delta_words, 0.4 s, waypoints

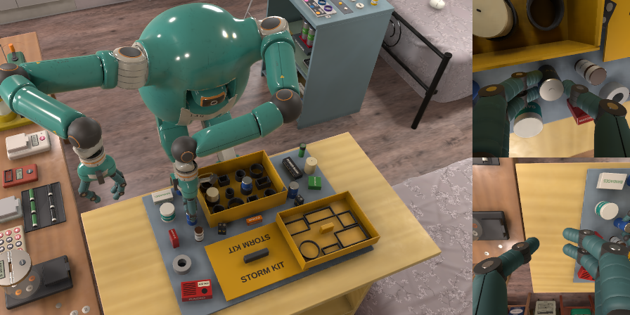R -313 981 690, 1 100 -1, 91 0 42, 29, tips 0 -24 146, 12 23 146, -12 23 146. L -98 1133 740, 5 98 -20, 20 -21 -96, 23, tips 0 21 145, 12 -19 147, -12 -20 146. Base. Camera 1893, 2 76 64, 100 -3 0

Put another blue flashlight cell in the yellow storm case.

R open 1t500500500i500501501m500501501 L up 10 close 15t500489496i500509497m500511497 B500500500
